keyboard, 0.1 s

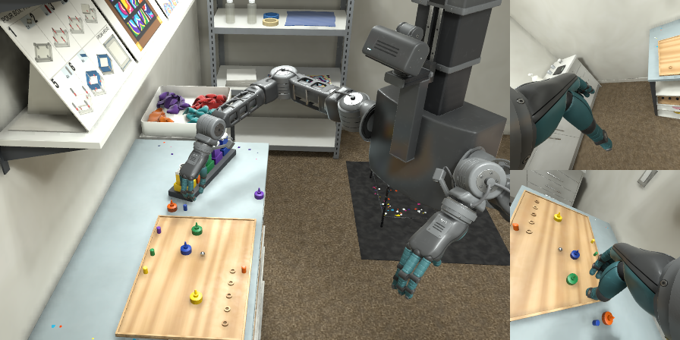R -195 968 1371, 0 100 0, -60 0 -80, 28, tips 15 25 125, 24 68 126, 7 69 125, -10 40 66. L 322 725 749, -1 100 0, 81 1 58, 96, tips 15 12 123, 21 -106 124, 4 -106 125, -13 -107 122. Base. Camera 1103, 0 54 84, 100 0 0

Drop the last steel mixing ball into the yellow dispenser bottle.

R> d3 f5 s22 q2
